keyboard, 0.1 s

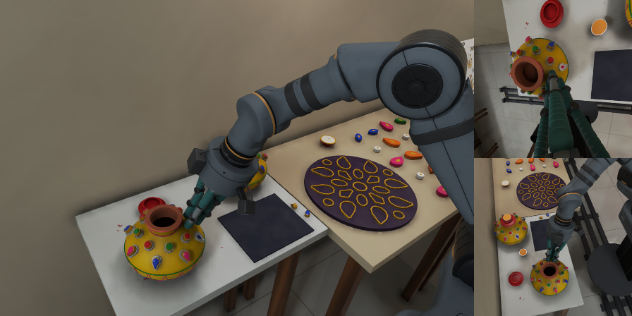R -55 551 530, -40 92 7, 28 5 96, 15. Base. Camera 1426, 4 59 81, 100 -7 0

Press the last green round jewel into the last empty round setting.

> x15
